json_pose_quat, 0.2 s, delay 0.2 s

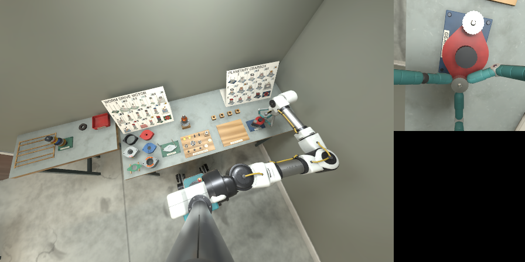R 342 -676 66, 0 0 -100, 93 -38 0, 25, tips 0 -19 165, 16 10 167, -17 9 166. Base. Camera 86 -31 1009, 34 -11 -93, -33 -94 -1
{"arm": {"position": [0.342, -0.676, 0.066], "rotation": [0.000, 0.830, 0.558, 0.000], "gripper": 0.025, "thumb": [0.000, -0.019, 0.165], "index": [0.016, 0.010, 0.167], "middle": [-0.017, 0.009, 0.166]}, "base": [0.000, 0.000, 0.000]}

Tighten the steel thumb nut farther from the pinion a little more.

{"arm": {"rotation": [-0.001, 0.735, 0.678, 0.000], "gripper": 0.028, "thumb": [0.000, -0.020, 0.166], "index": [0.017, 0.010, 0.167], "middle": [-0.018, 0.011, 0.167]}}
